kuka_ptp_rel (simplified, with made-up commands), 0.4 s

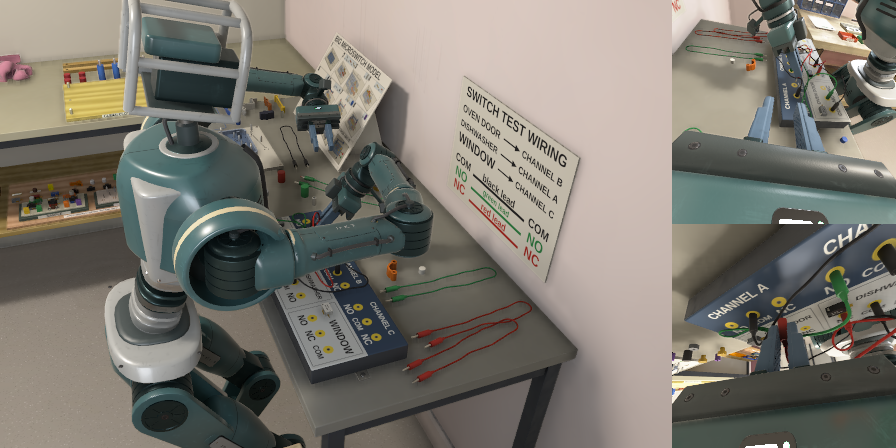R joints 87 0 -95 79 123 -81 -86, 321 120 912, -54 19 -82, -32 -95 0, 10. L joints 97 76 -109 81 162 -91 77, 402 332 997, -17 -92 -35, -98 18 0, 27. Torso joints 353. Base. Camera -98 -1016 1750, 31 76 -57, 93 -35 3

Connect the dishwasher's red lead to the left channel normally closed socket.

R: PTP_REL {A1 -0.20, A2 -0.14, A3 -0.30, A4 -0.23, A5 0.00, A6 0.10, A7 -0.13}
R: GRIP(0.4)
